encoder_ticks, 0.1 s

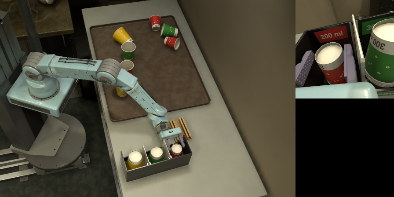R joints 2 67 1 73 -138 77 -58, 797 -167 924, 57 -82 -8, -82 -57 0, 58. Torso joints 524. Base. Camera 831 -904 2335, -12 56 -82, 96 29 5
2066,2809,2064,2873,477,2921,1385,58,524,0,0,2048

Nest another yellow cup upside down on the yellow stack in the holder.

2058,2771,2061,2905,489,2921,1376,58,524,0,0,2048
